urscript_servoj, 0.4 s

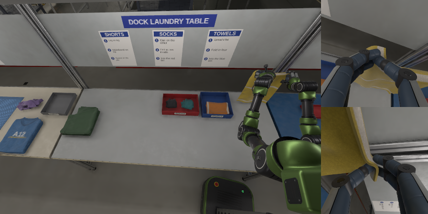R joints -12 41 78 -8 -75 10, 881 -100 436, 100 0 -9, 9 -1 100, 0, tips 0 -6 146, 12 6 148, -12 5 147. L joints -7 37 88 32 -54 96, 846 109 440, 86 9 -51, 25 -93 26, 0, tips 0 5 145, 12 1 144, -12 -8 146. Torso joints 706. Base. Camera -139 595 1248, 53 18 -83, 25 -97 -5
servoj([-0.2030, 0.7222, 1.3683, -0.1384, -1.3156, 0.1833]) # right
rq_move(255) # right
set_thumb([0.000, -0.006, 0.146]) # right
set_index([0.012, 0.006, 0.148]) # right
set_middle([-0.012, 0.005, 0.147]) # right
servoj([-0.1196, 0.6441, 1.5430, 0.5554, -0.9439, 1.6812]) # left
rq_move(255) # left
set_thumb([0.000, 0.005, 0.145]) # left
set_index([0.012, 0.001, 0.144]) # left
set_middle([-0.012, -0.008, 0.146]) # left
set_torso([0.706])
set_base([0.000, 0.000, 0.0000])

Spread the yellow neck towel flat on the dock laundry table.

servoj([-0.2040, 0.8237, 1.1758, -0.1443, -1.2263, 0.1980]) # right
set_thumb([0.000, 0.022, 0.129]) # right
set_index([0.012, -0.016, 0.136]) # right
set_middle([-0.012, -0.016, 0.136]) # right
servoj([-0.0969, 0.7293, 1.3839, 0.6109, -0.8910, 1.6080]) # left
set_thumb([0.000, -0.020, 0.130]) # left
set_index([0.012, 0.014, 0.137]) # left
set_middle([-0.012, 0.013, 0.137]) # left
set_base([-0.027, -0.008, 0.0000])
